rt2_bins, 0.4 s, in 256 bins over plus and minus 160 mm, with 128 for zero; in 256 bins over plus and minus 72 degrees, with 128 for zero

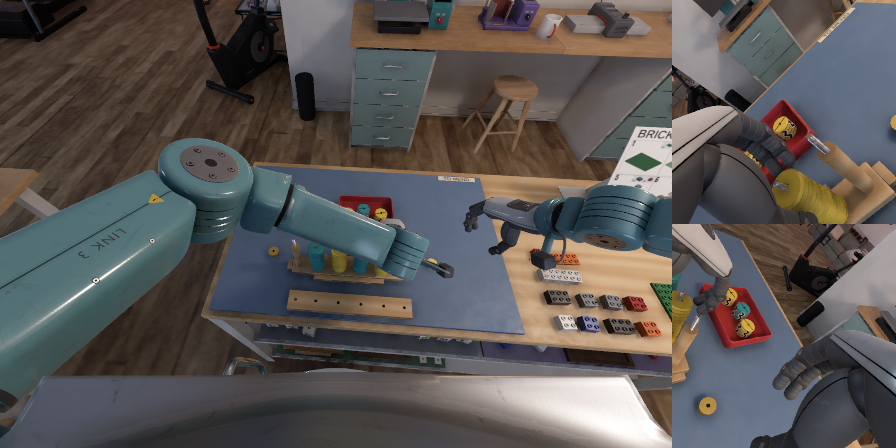R 397 -306 199, 0 0 -100, 91 43 0, 47, tips 15 16 124, 24 78 125, 7 78 125. L 401 -121 123, 0 0 -100, -100 8 0, 47, tips 15 -16 124, 24 -78 125, 6 -78 125. Base. Head 0 56. Camera 102 0 687, 56 0 -83, 0 -100 0

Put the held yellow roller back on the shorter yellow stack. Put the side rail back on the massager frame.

0 128 128 128 128 128 128 130 128 128 128 128 128 128 128 128 128 117 139 162 128 128 128 103 129 132 128 128 124 128 128 125 128 128 128 128 128 128
